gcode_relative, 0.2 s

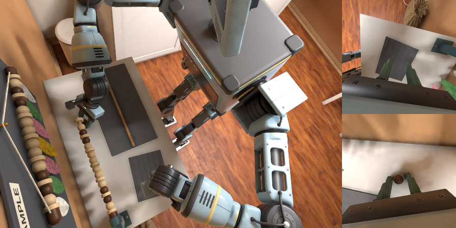R 566 -93 16, 44 13 -89, 25 -97 -2, 38. L 444 281 107, -1 1 -100, 99 -10 -1, 36. Base. Camera 549 265 919, -34 -22 -92, -84 51 19

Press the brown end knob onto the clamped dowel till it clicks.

T1 G91 G1 X0.6 Y-0.6 Z0.5 A0.0 B0.0 C0.0 S0.0
